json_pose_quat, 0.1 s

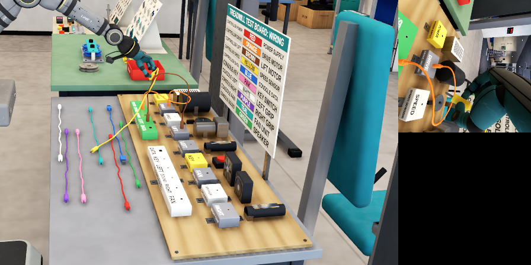R 670 50 989, 46 -40 -79, 65 76 0, 2, tips 16 28 91, 15 47 93, 5 38 53. Base. Camera 352 -1774 1542, 25 89 -38, 97 -24 7
{"arm": {"position": [0.670, 0.050, 0.989], "rotation": [0.303, 0.330, 0.887, -0.112], "gripper": 0.002, "thumb": [0.016, 0.028, 0.091], "index": [0.015, 0.047, 0.093], "middle": [0.005, 0.038, 0.053]}, "base": [0.000, 0.000, 0.000]}

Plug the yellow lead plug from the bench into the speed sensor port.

{"arm": {"position": [0.725, 0.002, 0.971], "rotation": [0.404, 0.319, 0.844, -0.153], "gripper": 0.000, "thumb": [0.019, 0.051, 0.076], "index": [0.020, 0.026, 0.076], "middle": [0.005, 0.037, 0.052]}}
